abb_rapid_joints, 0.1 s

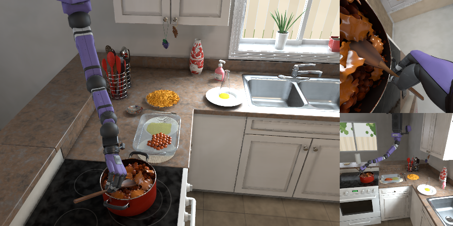R joints 117 44 43 11 -35 -45, -400 -654 144, -57 -3 -82, -5 -100 7, 5, tips 15 36 122, 22 55 121, 5 57 123, -11 58 119, -28 55 107. Torso joints 566. Base. Camera -849 -1340 1032, 63 54 -55, 64 -76 0
MoveAbsJ [117.2,43.5,43.3,10.6,-34.8,-45.3], vmax, fine, tool0;
g_MoveTo 4.7;
Set_thumb [14.6,36.4,121.7];
Set_index [21.6,55.0,121.1];
Set_middle [5.4,57.2,123.0];
Set_ring [-11.0,57.6,119.1];
Set_little [-27.9,55.3,107.3];
Set_torso [566.2];
Set_base [0.0,0.0,0.0];

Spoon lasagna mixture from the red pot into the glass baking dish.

MoveAbsJ [116.8,43.1,43.4,10.5,-34.5,-44.6], vmax, fine, tool0;
g_MoveTo 0.0;
Set_thumb [21.4,72.5,100.7];
Set_index [19.6,37.4,114.0];
Set_middle [4.7,45.2,116.8];
Set_ring [-11.4,53.1,117.5];
Set_little [-27.8,55.3,107.4];
